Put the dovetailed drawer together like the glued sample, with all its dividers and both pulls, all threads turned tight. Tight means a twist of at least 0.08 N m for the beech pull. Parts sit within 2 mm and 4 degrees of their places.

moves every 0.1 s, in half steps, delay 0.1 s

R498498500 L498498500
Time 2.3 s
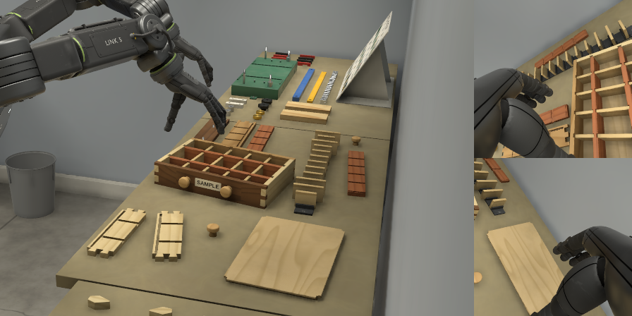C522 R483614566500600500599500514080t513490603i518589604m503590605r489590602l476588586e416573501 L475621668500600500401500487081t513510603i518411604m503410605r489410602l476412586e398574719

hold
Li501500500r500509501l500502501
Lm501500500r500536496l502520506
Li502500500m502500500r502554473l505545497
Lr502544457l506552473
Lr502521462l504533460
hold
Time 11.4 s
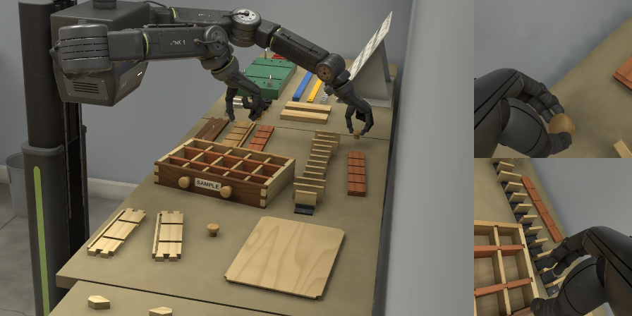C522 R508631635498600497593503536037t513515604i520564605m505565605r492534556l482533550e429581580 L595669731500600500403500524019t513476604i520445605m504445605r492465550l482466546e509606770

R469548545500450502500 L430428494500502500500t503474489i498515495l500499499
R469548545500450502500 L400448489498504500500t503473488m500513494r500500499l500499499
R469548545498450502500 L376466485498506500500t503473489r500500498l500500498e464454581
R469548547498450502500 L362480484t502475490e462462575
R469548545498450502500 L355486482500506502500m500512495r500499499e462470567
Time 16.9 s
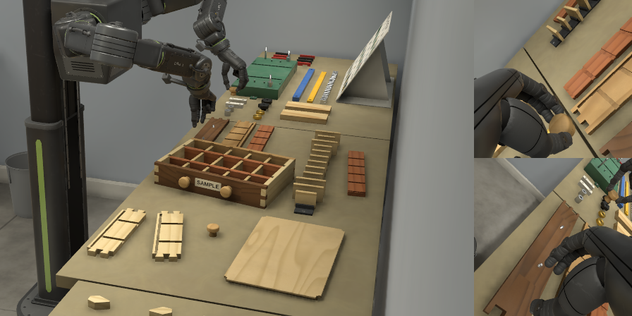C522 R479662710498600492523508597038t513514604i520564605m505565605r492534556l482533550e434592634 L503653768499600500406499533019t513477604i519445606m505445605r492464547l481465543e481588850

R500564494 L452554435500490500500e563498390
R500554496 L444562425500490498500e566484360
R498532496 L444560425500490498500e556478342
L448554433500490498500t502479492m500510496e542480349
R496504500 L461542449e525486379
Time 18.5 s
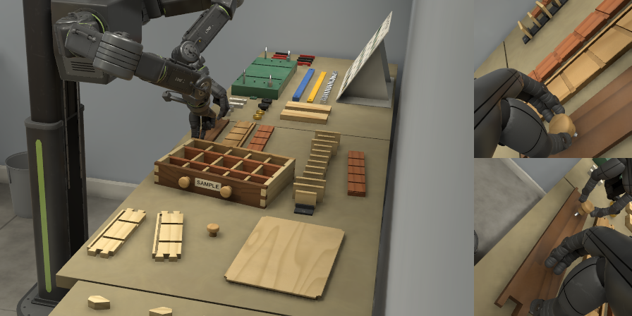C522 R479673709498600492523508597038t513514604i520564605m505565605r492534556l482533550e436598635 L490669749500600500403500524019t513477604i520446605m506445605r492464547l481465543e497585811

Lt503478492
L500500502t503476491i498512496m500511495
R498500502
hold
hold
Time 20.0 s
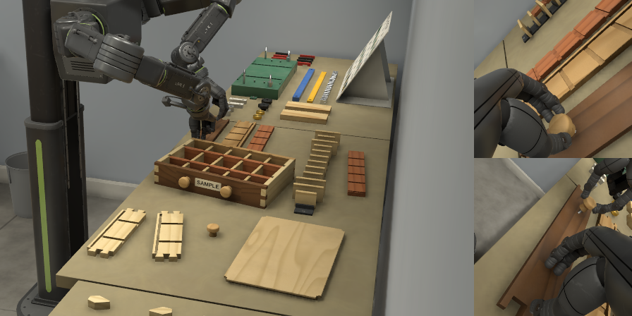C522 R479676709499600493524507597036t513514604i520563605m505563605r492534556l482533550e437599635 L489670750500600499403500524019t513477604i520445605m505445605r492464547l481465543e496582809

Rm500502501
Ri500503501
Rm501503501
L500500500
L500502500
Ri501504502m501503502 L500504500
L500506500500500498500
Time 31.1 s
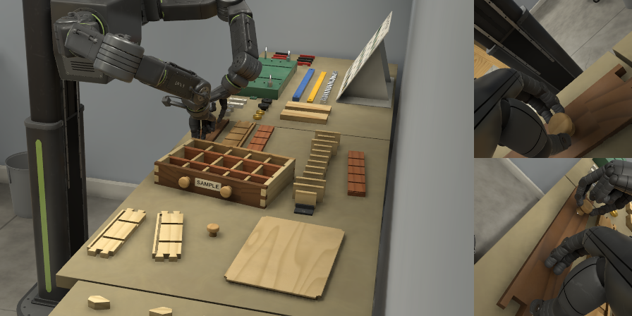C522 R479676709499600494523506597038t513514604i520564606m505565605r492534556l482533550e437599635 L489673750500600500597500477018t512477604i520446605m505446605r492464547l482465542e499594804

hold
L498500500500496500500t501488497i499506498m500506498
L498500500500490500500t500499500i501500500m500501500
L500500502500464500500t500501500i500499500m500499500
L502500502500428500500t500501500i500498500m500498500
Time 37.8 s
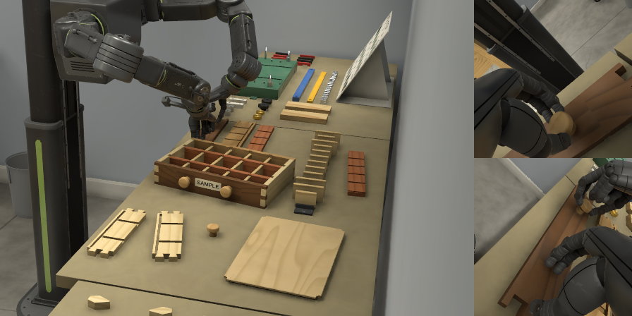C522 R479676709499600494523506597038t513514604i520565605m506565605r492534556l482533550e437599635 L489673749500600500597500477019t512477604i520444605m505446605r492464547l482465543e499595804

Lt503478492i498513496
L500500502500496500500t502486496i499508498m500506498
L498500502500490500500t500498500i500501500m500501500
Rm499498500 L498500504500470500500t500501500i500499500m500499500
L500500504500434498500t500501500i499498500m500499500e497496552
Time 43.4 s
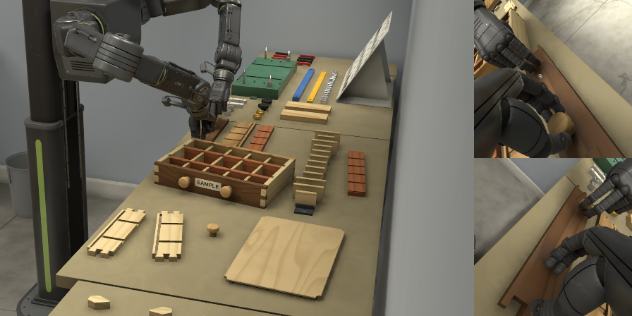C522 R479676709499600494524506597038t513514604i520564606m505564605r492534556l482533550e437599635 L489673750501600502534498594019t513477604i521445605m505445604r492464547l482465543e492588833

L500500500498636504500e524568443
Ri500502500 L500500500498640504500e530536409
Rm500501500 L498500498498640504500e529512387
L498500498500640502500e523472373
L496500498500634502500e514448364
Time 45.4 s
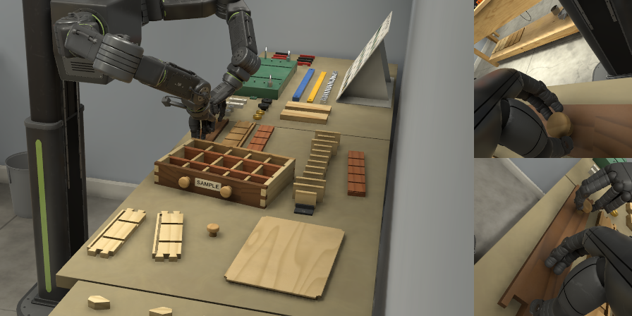C522 R479676709499600494523506597038t513514604i520565605m505565605r492534556l482533550e436599635 L490673750501600502585499553028t512481604i520440605m505441605r492464547l482465543e497595821

L498498500498368498500r500500503e472464567
Ri500502501 L498498498496380498500l500500501
L496496498494404500500r500500501l500500501e486412484
L494494498496428502500r500501501e491426474
L490496498496442504500l500500501
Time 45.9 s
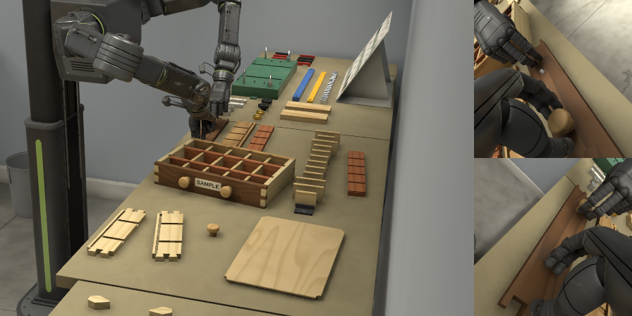C522 R479676709499600494524506597038t513514604i520564606m505564605r492534556l482533550e436599635 L490673750502600502517498598029t512482604i520439605m505441605r492464550l481465544e492585831

L492498498498448504500r500500502l500500501
L498500500498442500500m500499501r500500502l501502503
L502500500500418498500
Ri500502500 L504498500500392498500r500500502e497614532
Re506506504 L506496498498372496500r500500501l500500501e508596492
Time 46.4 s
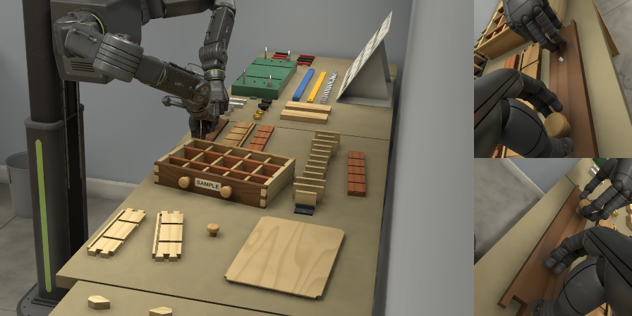C522 R479676709499600494523506597038t513514604i520564606m505564605r492534556l482533550e436599635 L488673750499600502474498596030t512482604i520439605m505439606r492465552l482467547e490593838

L508496498496364496500m500501499r500501501e523566445
L504496496496366496500e537524403
Re508500504 L502496494498374496500r500501501l500500501e546440347
L502498496500408496500r500500501e536410357
Lr500500501l501500501
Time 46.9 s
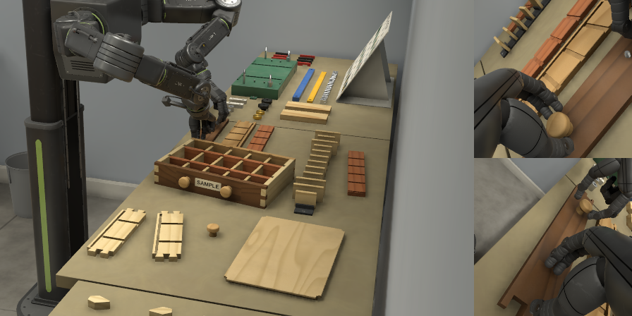C522 R479676709499600494523506597038t513514604i520564605m505564605r492534556l482533550e437599635 L489673750498600499408498539030t512482604i520439605m505440605r492466554l482467549e495603827

Ri500503501 L504498504502478496500r500500501l501500501
hold
Lr500500501l500500501
hold
hold
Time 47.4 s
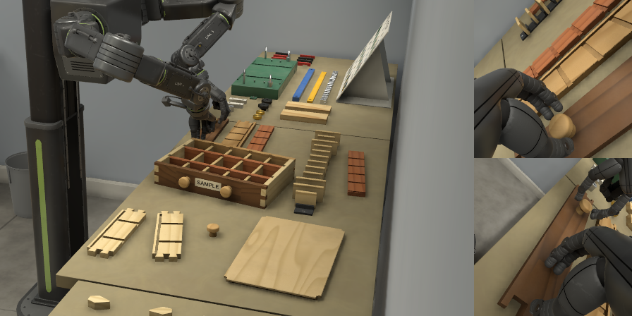C522 R479676709499600494523506597038t513514604i520564605m505565605r492534556l482533550e437599635 L489673750500600500403500524030t512482604i520439605m505440605r492466555l482467550e498594815

hold
hold
L500500498
hold
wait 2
Lt500498500i500503500m500501500
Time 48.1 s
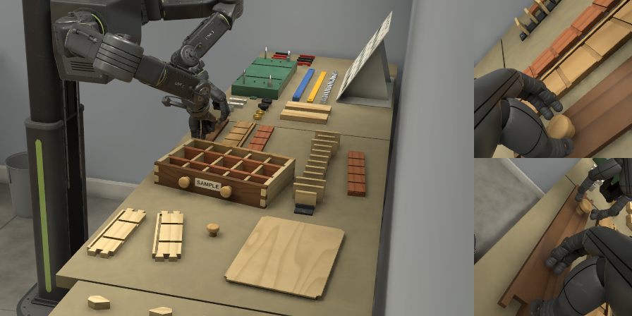C522 R479676709499600494523506597038t513514604i520565605m505565605r492534556l482533550e436599635 L489673750500600500403500524030t512482604i520439605m505440605r492466556l482467550e498594815

Lt500495500i500506500m500504500
hold
Lt501500500i500505500m500504501
Ri501502500 Lt500499500i500501500m500499501
Lt501484496i499507498m500505498r500500499l500500499
Lt502474491i498511496m500510495r500500497l501500498
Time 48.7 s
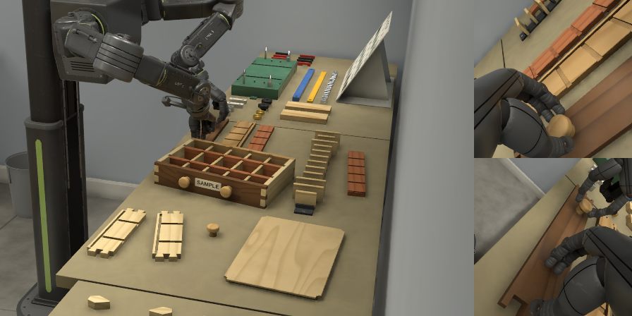C522 R479676709499600494523506597038t513514604i520565605m505565605r492534556l482533550e437599635 L489673750500600500403500524023t513480605i520445606m505444606r492466556l482467550e498594815

Lt502481494i498509497m500507497
L500500500500504500500t502480494i498510497m500508497l501500498e500492502
Ri500502501 L500500500500538500500t502477492i498511496m500509496r500500498l500500498e493470522
L498500502500580500500t502475491i498512496m500510496r500500498l500500498
L498500502500614502500r500500498l500500498e471492607
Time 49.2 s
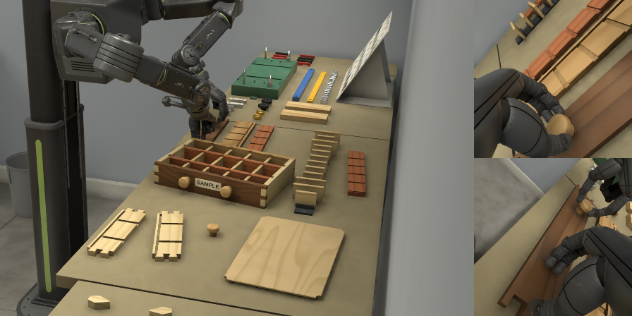C522 R479676709499600494524506597038t513514604i520565605m505565605r492534556l482533550e437599635 L489673749500600500406500534019t513478604i520447605m505445604r492466552l483467547e498593815

L498500504500632502500t503473489i498513495r500500498l500500498e463514629
L498502506500638500500t503472488i498514495m499512495r500500498e463520613
L498502506498638500500t503473489r500500498l500499498e472496569
L500500502496610500500r500499498
L502498500494578500500i498517494
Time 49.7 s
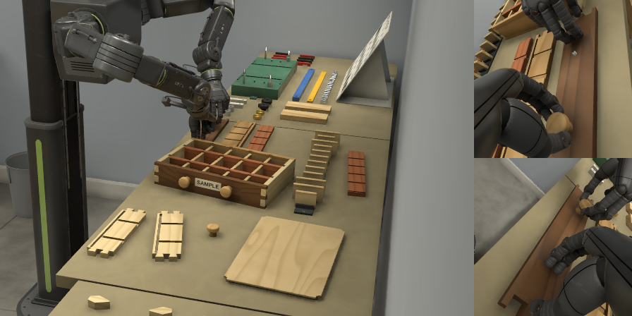C522 R479676709499600494524506597038t513514604i520565605m505565605r492534556l482533550e436599635 L489673750499600503469497595019t513476604i519445605m505444605r492466549l482467544e492592835

L502498500494552500500
L502500500498540500500e502422434
Ri500502500 L504500500500534500500t502476490i499516494r499499499l500499499e502440444
L504500498500532498500
L504500498500534498500t502477491i498515495m500512495
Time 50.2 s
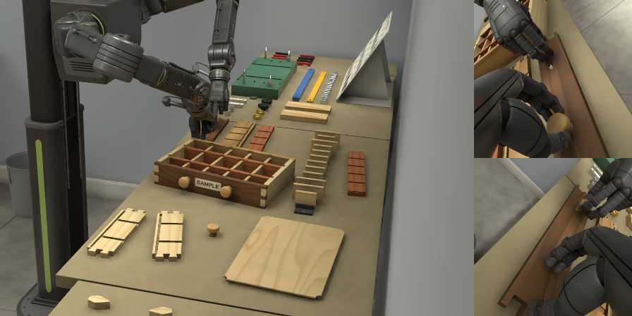C522 R479676709499600494523506597038t513514604i520565605m505565605r492534556l482533550e436599635 L489673750499600501506500600019t513476604i521446605m505444604r492465548l482466543e491579828

L500500500500538500500
Ri500501501 L500500502500566500500i497513495m500510496r500499499
L500500502500598502500t501477492
L500500502500622502500i497513496
L500500500498634504500
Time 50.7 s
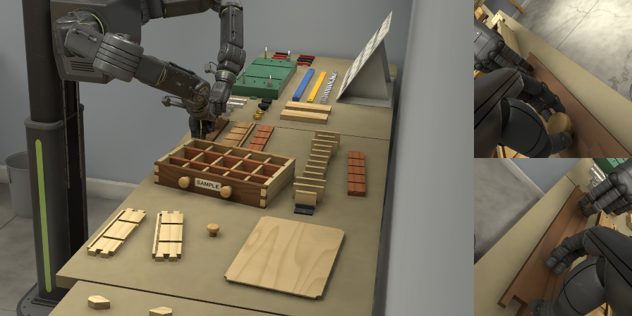C522 R479676709499600494524506597038t513514604i520565605m505565605r492534556l482533550e437599635 L490673750501600502547498588018t513476604i521446605m505445604r491464547l482465543e492592833

Rm501501501 L500500498498640504500e530546415
L500500498498640504500e527514393
L498500498500642502500e524476369
L496500498500636500500t502479492m500509496e514444364
Rm500502501 L496498498502602500500e505446392
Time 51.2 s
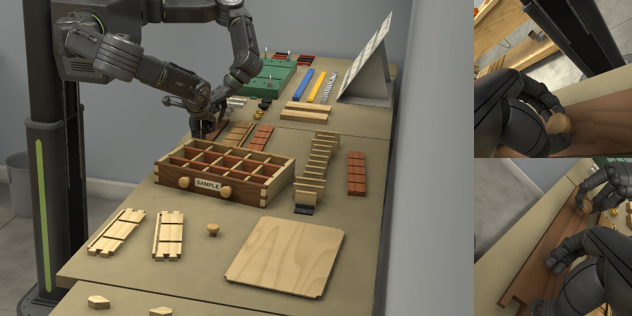C522 R479676709499600494524506597037t513514604i520564605m506564605r492534556l482533550e436599635 L489673750500600500599500511019t512477604i520446605m505445604r491464547l482465543e498601818

L498498498502558500500
Rm500503501 Lt501477491m500508497
Lt501475491i498513495m500509497
hold
Ri500503501
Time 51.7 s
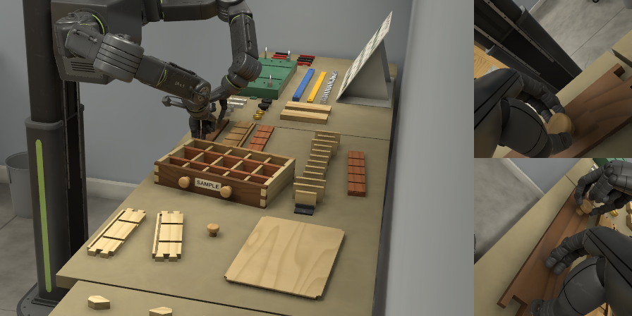C522 R479676709499600494523506597038t513514604i520564605m505564605r492534556l482533550e436599635 L489673750500600500597500477019t513477604i521446605m505445604r491464547l482465543e499594804

L498500500500498500500t500486496i498508498m500505498
L498498500500492500500t500499500i499501500m500501500
L498498500500470500500t500501500i500499500m500499500
L500500500502432498500t500501500i500498500m500498500e497496550
L502500502502396498500t500501500i500498500m500497500e494508584
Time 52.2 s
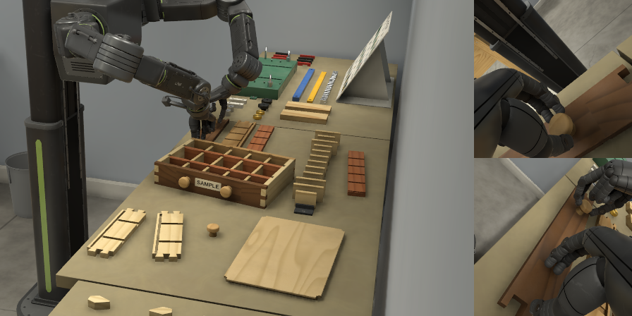C522 R479676709499600494524506597038t513514604i520565606m505565605r492534556l482533550e436599635 L489673750500600500599500486022t513479604i521444605m505444605r491464547l482465543e499594805

Ri500502500m500502500 L502500502500374500500t500502500i500498500m500497500e487520612
L500500504500366500500i500498500
L500500504498364500500
L500498502498366500500i499498500r500500501l500502502
L498498500498368500500m500499500r500502505l500501504e472464569
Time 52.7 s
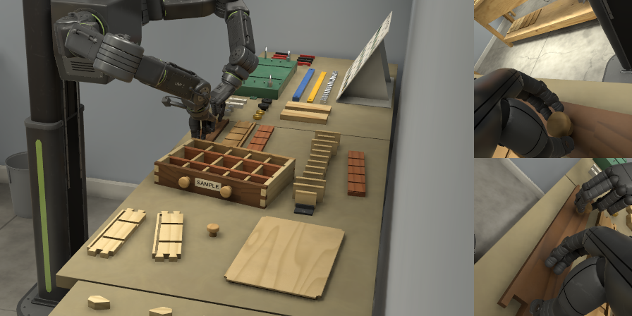C522 R479676709499600494524506597038t513514604i520565605m505565605r492534556l482533550e436599635 L490673750501600501574498567027t513481604i521441606m505441605r491464547l482465543e496595825

L498496498498380500500
Rm500502501 L496496498496408500500l501500503e488416484
L496494498496436500500r500500502e491404452
L494496500496454502500
L492498500498462502500r500500502l500500501e496488500
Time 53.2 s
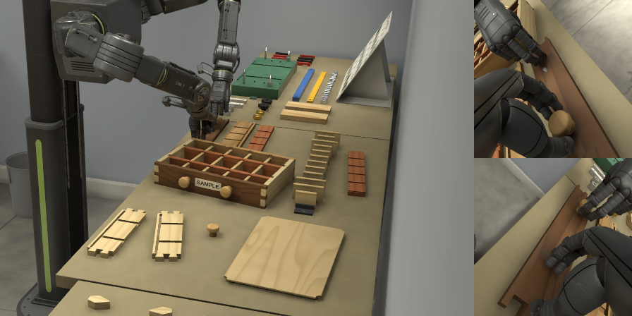C522 R479676709499600494524506597038t513514604i520565605m505565605r492534556l482533550e437599635 L490673750501600501513499599029t513481604i520440606m505440605r491466552l482467547e492582829

L494498498498462502500l500500501e499544542
Ri500501501 L498500500498462500500r500500502l500500501
L502500500498458500500l500500501
L502500500500434498500l500500501
L500500500502404498500r500500501l500500501e497608534
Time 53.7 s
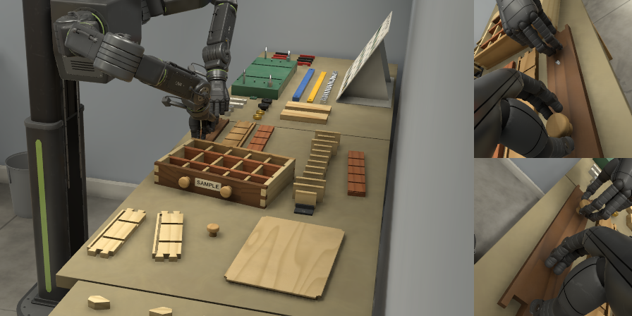C522 R479676709499600494524506597038t513514604i520564605m505565605r492534556l482533550e437599635 L489673750500600501486499599029t513481604i520440606m505440605r491466554l482467549e491587834

L504498500500378498500
L506496498498366496500e521576455
Rm501502501 L504496496496366496500m501500501l501500501e534544417
Re506504506 L500496494496372498500e544460359
L500498496498402496500e536422357
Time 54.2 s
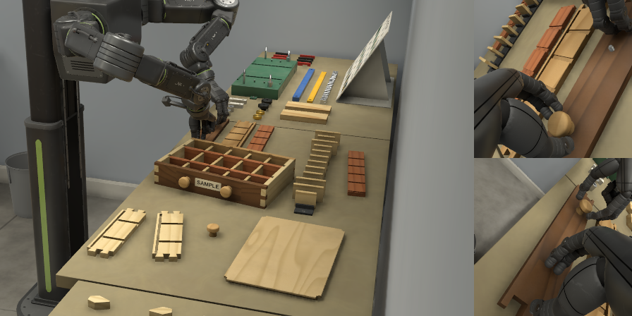C522 R479676709499600494524506597038t513514604i520564605m505565605r492534556l482533550e437599635 L489673750499600501417499556029t513481604i520440606m505440605r492466555l482467550e493605833

L502496500502440496500e521422395
Lm500500499
Ri500502501m500501501 L502500504
hold
hold
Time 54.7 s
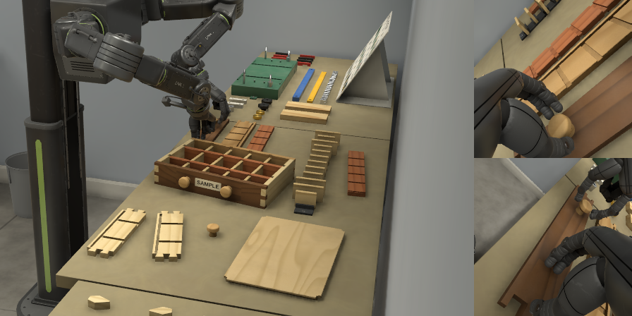C522 R479676709499600494524506597038t513514604i520565605m506565605r492534556l482533550e437599635 L490673750500600500403500524029t513481604i520440606m506440605r492466555l482467550e498594815

Lt500496500i500505500m500503500
Lt500495500i500506500m500504500
Li500506500m500504500
Rm500501501 Lt500501500m500504501
Lt500496499i500503499m500501500
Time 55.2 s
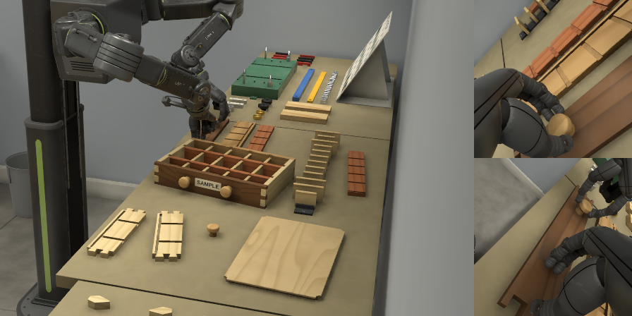C522 R479676709499600494524506597038t513514604i520564606m506565606r492534556l482533550e437599635 L490673750500600501403500524023t513480605i520445606m506444606r492466555l482467550e498594815

Lt501479493i498510496m499508496r500500499l500500498
Rm499501501 Lt504465485i497517494m499514493r500500497
Lt504463482i497519492m499516492
L500498500500512500500l501500498e498484506
L500498502500552500500t503468486i498518493m500514494r500500498e489464534
Ri501503500 L498498502500592500500t502476492i499513496m500510497r500500498l501500498e480470581
L496500504500622500500t502477492m500509497r500500498l500500498e469498621
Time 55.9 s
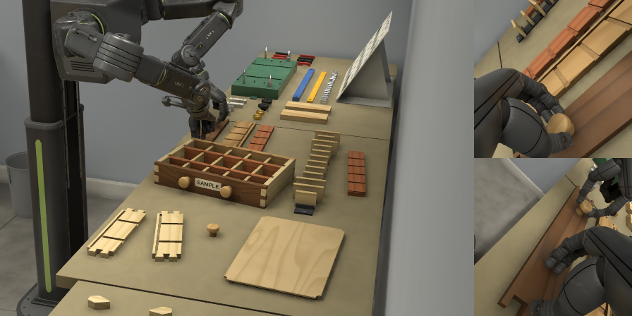C522 R479676709499600494523506597038t513514604i520564606m505565606r492534556l482533550e437599635 L490673750500600501405500532018t513477604i520446605m505445604r492466552l483467547e497592816

Rm500501500 L496500504500634500500t502478492i498512496r500500498l500500498e463518627
L498502504500640502500t502480493i498511496m499509496r500500498l500500498e465514603
L498500502498632500500t502482495i498511497m499509497r500500498e477484549
L500498500494602500500i497513496r500499498l500499498
L502498500492570500500t503480493i497515495m500512496
